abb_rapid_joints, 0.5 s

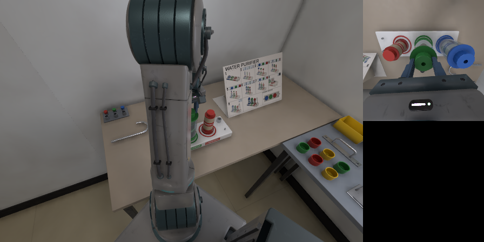R joints 47 13 -15 121 5 45 -39, 260 -345 1072, 0 0 -100, 42 91 0, 45. Torso joints 601. Base. Head -52 49. Camera -29 89 1609, 40 -52 -75, -79 -61 0
MoveAbsJ [46.5,13.3,-15.0,121.5,4.9,45.4,-39.5], vmax, fine, tool0;
g_MoveTo 44.6;
Set_torso [600.7];
Set_base [0.0,0.0,0.0];
Set_head [-52.1,49.0];

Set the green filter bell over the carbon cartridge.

MoveAbsJ [36.8,14.3,-26.1,121.8,9.1,45.4,21.1], vmax, fine, tool0;
g_MoveTo 34.8;
Set_head [-52.0,49.0];
